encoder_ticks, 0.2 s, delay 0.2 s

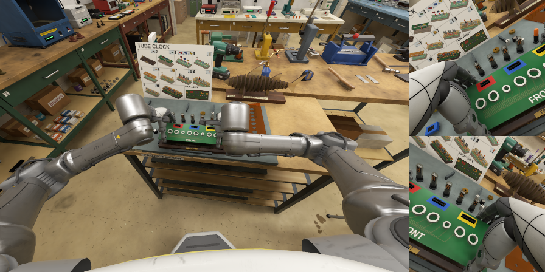R joints 48 40 -61 136 26 -107 98, 532 -90 81, 1 12 -99, 98 -19 -1, 95, tips 9 -5 134, 25 107 136, 6 105 136, -11 106 131. L joints 40 44 -46 131 33 -89 65, 572 118 81, -3 -11 -99, -98 19 0, 95, tips 10 5 134, 25 -107 136, 6 -106 136, -11 -107 131. Torso joints 720. Base. Head -4 50. Camera 133 -5 554, 64 -5 -77, -7 -100 0
2590,2508,1360,3600,2346,835,3159,95,9,-5,134,25,107,136,6,105,136,-11,106,131,2502,2545,1524,3535,2428,1037,2784,95,10,5,134,25,-107,136,6,-106,136,-11,-107,131,720,0,0,2048,2002,2614

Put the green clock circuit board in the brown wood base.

2580,2507,1348,3591,2328,847,3157,80,7,15,136,24,97,138,6,100,136,-11,102,132,2493,2542,1517,3528,2416,1047,2780,80,8,-17,136,24,-95,138,6,-100,136,-11,-103,132,720,0,0,2048,2002,2614
